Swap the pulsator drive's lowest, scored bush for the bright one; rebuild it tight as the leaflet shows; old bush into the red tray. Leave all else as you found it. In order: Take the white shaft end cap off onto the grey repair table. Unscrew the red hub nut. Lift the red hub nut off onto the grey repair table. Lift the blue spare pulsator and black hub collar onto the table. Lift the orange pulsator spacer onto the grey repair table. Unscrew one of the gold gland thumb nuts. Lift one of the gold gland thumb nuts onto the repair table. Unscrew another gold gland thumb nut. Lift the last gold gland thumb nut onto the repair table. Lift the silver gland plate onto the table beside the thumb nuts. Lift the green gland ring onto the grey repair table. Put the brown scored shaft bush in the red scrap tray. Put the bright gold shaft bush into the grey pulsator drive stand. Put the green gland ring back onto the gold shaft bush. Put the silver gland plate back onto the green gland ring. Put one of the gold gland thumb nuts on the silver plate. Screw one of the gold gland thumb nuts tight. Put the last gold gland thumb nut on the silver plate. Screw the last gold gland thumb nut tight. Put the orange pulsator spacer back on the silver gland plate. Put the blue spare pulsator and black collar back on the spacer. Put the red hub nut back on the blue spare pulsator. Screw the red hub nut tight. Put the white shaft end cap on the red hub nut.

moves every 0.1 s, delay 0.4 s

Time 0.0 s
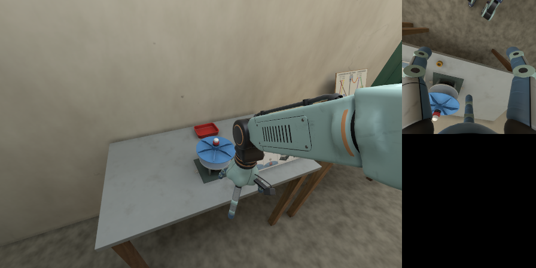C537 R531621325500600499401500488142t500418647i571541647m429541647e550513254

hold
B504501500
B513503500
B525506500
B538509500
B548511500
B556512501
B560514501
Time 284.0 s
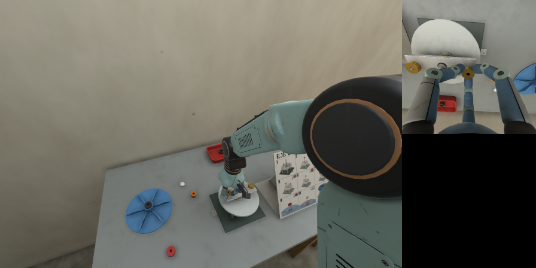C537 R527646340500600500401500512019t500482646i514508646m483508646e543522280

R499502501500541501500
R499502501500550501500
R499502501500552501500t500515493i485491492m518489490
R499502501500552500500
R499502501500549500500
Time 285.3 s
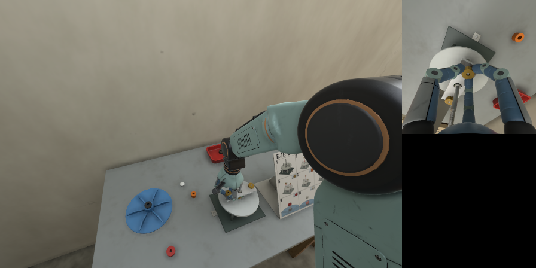C537 R527647340500600500470500595019t500482646i514508646m484509646e543523281

Rt500497500i503501500m498502500
R500501500t500495500i504502500m496502500
Rt500494500i507504500m496503500
Rt500496500i505504500m497502500
R500500500
hold
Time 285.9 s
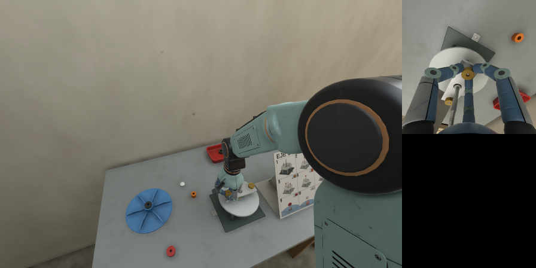C537 R527648340500600500470500595024t500479646i516509646m481510646e543523281

hold
R500499500500499500500i501500500
R501495500500491499500
R501491500500482499500
R501492500500472500500
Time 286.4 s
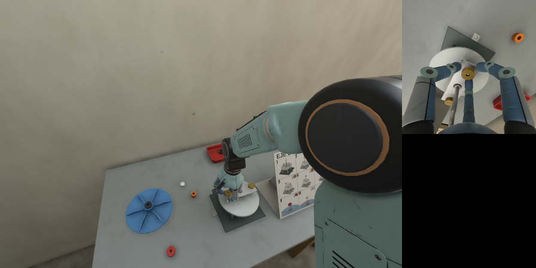C537 R527648340499600500470500595034t500475646i521513646m478512646e543523281

R501494501500464500500
R500496501500461500500
R500497500500460500500
R500498500500465499500
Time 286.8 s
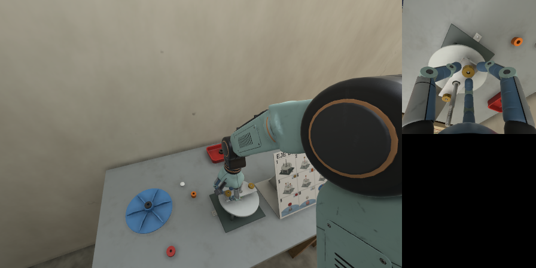C537 R527645340500600500457500591035t500475646i522513646m478512646e543522280

R500499500500470499500
R500499500500479500500
R500499500500487500500
R500500500500493500500
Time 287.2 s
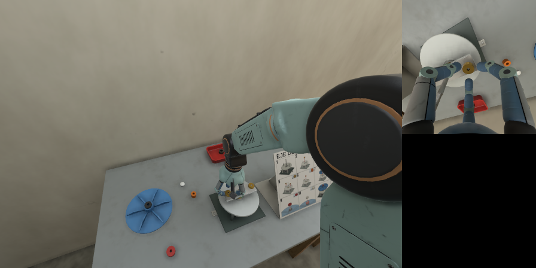C537 R528644340500600500416500554035t500475646i522513646m478512646e544522278

R500500500
hold
R500500500500500500500
hold
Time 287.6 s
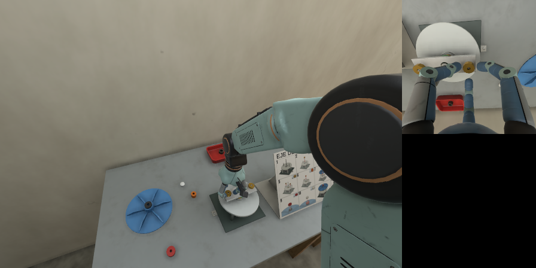C537 R528643340500600500403500522035t500475646i522513646m478512646e544522278

hold
Rt500504500i497498500m504498500
hold
Rt500504500
Rt500504500i497499500m504498500
Rt500504500i497499500m504498500
Rt500504500m504498500
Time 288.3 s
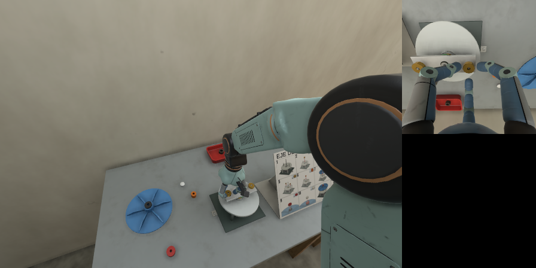C537 R528643340500600500402500520033t500476646i522512646m479512646e544522278

Rt500504500i497498500m504498500
Rt500504500m504498500
Rt500504500i497498500m504498500
Rt500504500i497498500m504498500
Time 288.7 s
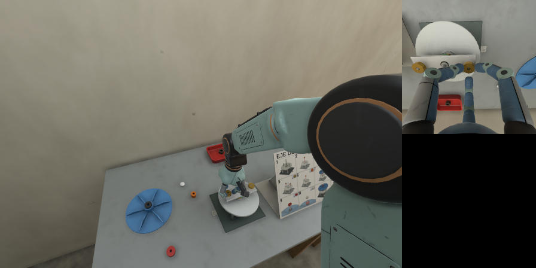C537 R528643340500600500402500520023t500481646i518511646m483510646e544522278

Rt500504500i497498500m504497500
Rt500504500i497498500m504497500
Rt500504500i497498500m504497500
Rt500504500i497498500m505498500
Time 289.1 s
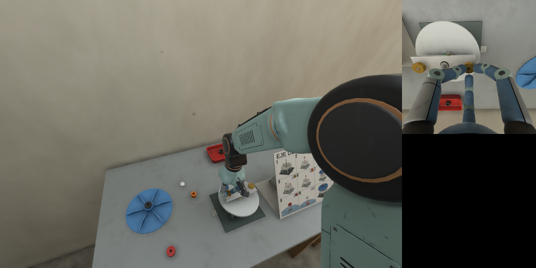C537 R528643340500600500402500520014t500486646i515509646m488507646e544522278

Rt500504501i497498501m504498500
Rt500504500i496498500
R500500500500487500500i496498500
R500500500500464500500i495497500
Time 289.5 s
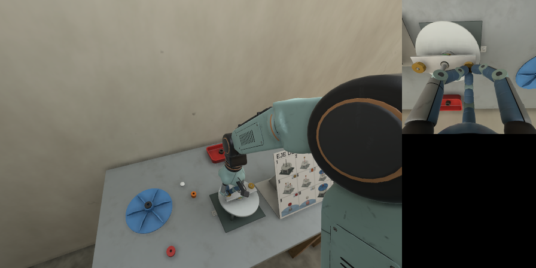C537 R528643340500600500402500520005t500491646i512507646m492504647e544522278

R500500500500448499500i495497500
R500500500500441499500t500505497i496497497m507495496
R500500499500441499500t500506497i495497496
R500500500500441500500
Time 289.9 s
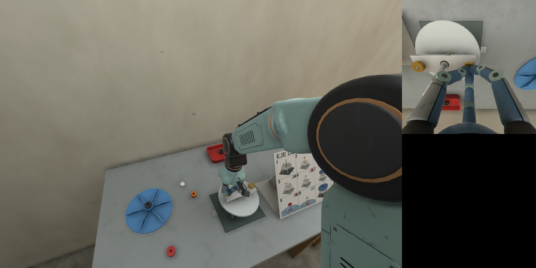C537 R528643340500600500401500512000t500493648i509505647m494505648e544522278

R500502500500467500500m507495496
R500507500500515500500
R500509500500548500500
R501508499500559500500t500507497i493496496m508494496
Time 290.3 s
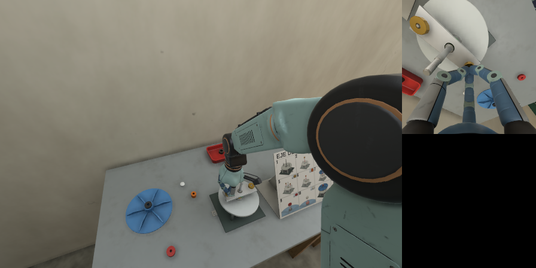C537 R528643340500600500423500436000t500494647i508504647m494504648e544522278

R500508499499561501500t500508496i492496495m509493495
R500508499499561501500
R500508499499562501500i492496496
R499508499499560501500
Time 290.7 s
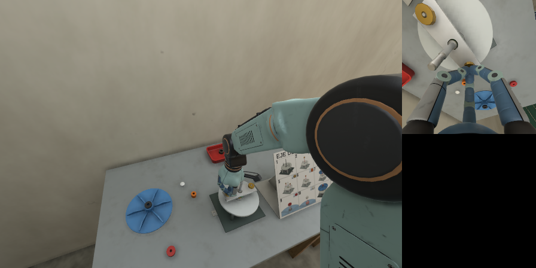C537 R527644341500600501421500439000t500494647i508504647m495505647e543522279

R499508499499560501500
R499508499499562501500
R498508499499561501500
R498508499500561501500
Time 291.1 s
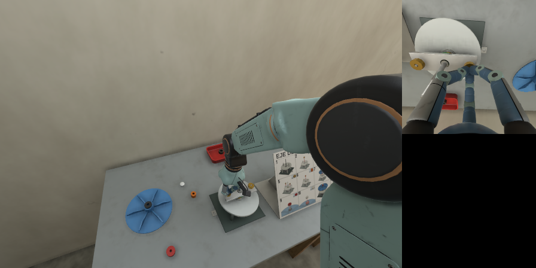C537 R528644341500600501403500524000t500494647i508504647m495504647e543522279

R498508500500561501500
R498508500499561501500
R498508500499562501500
R498508500500561501500
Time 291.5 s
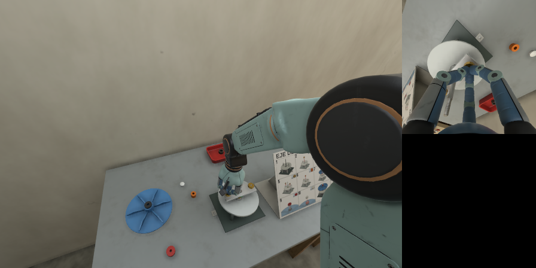C537 R528644341500600500457500590000t500494647i507504647m495504647e543522279

R497508500501561501500
R497508501500560501500
R498508501500560501500
R498508502501561501500
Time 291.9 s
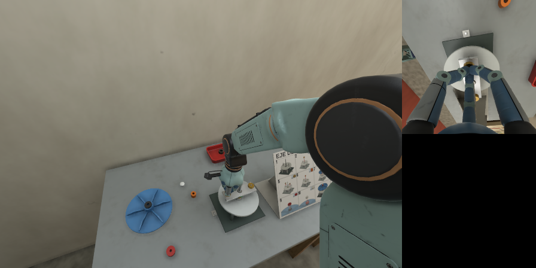C537 R528644341500600500544500590000t500494647i507504647m495504647e543522279

R498508502501562501500
R499508502500561501500
R499508502500560501500
R499508502501560500500
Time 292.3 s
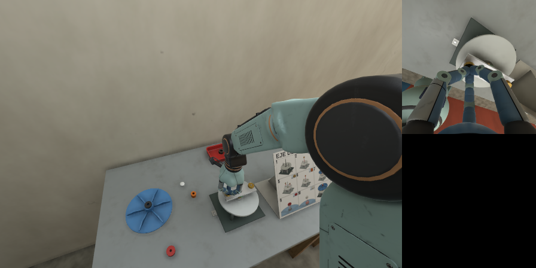C537 R528644340500600500597500523000t500494647i507504647m495504647e543522279

R500505502501547500500
R500501502500524500500
R500499502500508500500
R500499501
